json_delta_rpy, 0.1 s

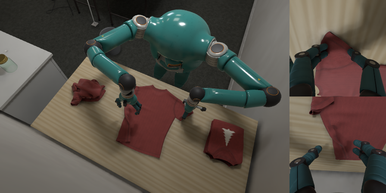R 545 -79 119, 11 0 -99, -12 99 -1, 81, tips 0 -50 145, 12 47 146, -12 47 146. L 382 213 19, -1 0 -100, 100 -2 -1, 51, tips 0 34 146, 12 -33 147, -12 -34 147. Base. Camera 818 139 950, -41 -18 -90, -43 90 1

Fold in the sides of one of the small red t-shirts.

{"right": {"position": {"x": -15.5, "y": -5.2, "z": 0.0}, "rotation": {"roll": 0.2, "pitch": 0.7, "yaw": 0.6}, "grip": 0.59}, "left": {"grip": 0.41, "thumb": {"thumb_x": 0.0, "thumb_y": 0.1, "thumb_z": -1.0}, "middle": {"middle_x": 0.0, "middle_y": 1.2, "middle_z": -1.1}}}
